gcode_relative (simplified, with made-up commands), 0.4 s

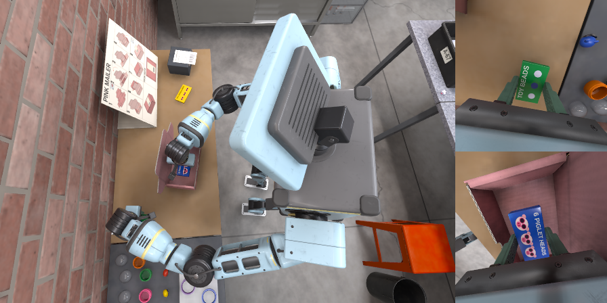R 478 -3 58, 0 -1 -100, 100 2 0, 55. L 620 264 60, 0 -1 -100, -11 99 -1, 50. Base. Camera 309 223 1092, -2 -29 -96, -99 -12 6

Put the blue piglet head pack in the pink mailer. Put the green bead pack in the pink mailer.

T1 G91 G1 X-0.7 Y-0.5 Z-27.9 A0.0 B0.0 C0.0 S53.9
T2 G91 G1 X-31.3 Y-10.7 Z40.7 A0.3 B0.1 C8.8 S49.3
